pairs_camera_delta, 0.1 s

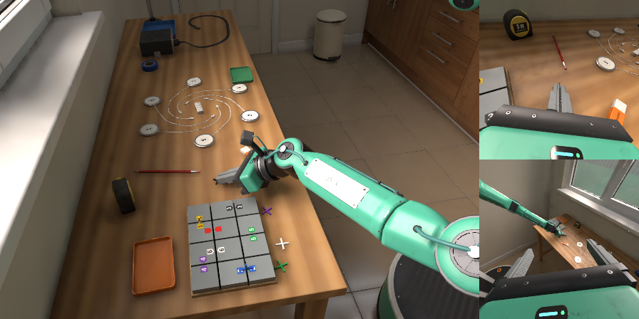R 328 -543 823, -53 81 -25, -85 -50 18, 110. L -40 45 867, -76 22 61, 38 -61 70, 2. Camera 612, -5 -76 -65

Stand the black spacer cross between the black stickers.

R: position x=+0 y=+0 z=+0 rotation rx=+0.0 ry=-0.1 rz=+0.1 | L: position x=+0 y=-7 z=-9 rotation rx=+2.0 ry=+0.1 rz=-1.8 grip=-2
